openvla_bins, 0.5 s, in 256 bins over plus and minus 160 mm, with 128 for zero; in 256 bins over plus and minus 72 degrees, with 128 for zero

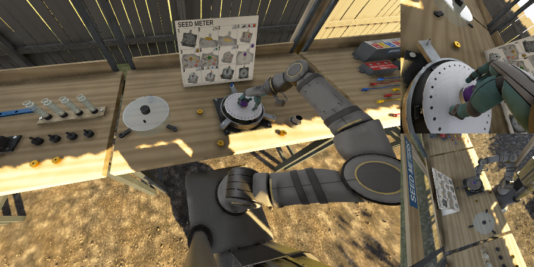R 205 -122 593, -2 52 85, -87 -43 25, 35, tips 13 7 104, 13 72 105, 5 37 62. Base. Head -10 58. Camera 520, 0 -53 -85

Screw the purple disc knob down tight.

125 109 140 128 117 111 89 128 131 128 128 124 128 128 128 128 128 128 128 128 128
